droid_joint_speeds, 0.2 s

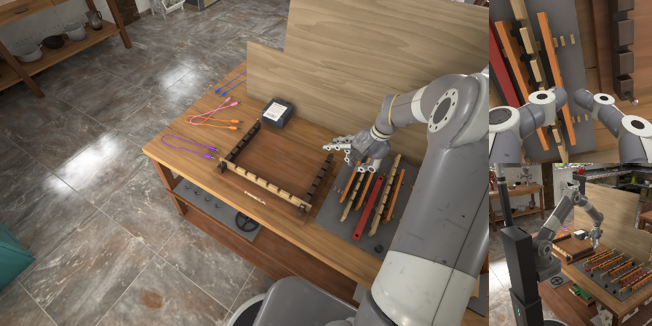R joints -6 42 0 90 -9 53 -83, 667 81 143, 2 6 -100, 31 95 7, 6, tips 0 -16 176, 30 125 157, 0 14 178, -30 120 161. Torso joints 832. Base. Camera 5 192 872, 52 29 -81, 48 -88 0

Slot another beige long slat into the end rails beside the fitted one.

[0.36, 0.23, 0.18, -0.36, -0.22, 0.25, -0.91, 0.96, 0.000, 0.000, 0.000, 0.000, 0.000, 0.000, 0.000, 0.000, 0.000, 0.000, 0.011, -0.013, 0.000, 0.000, 0.000, 0.00]
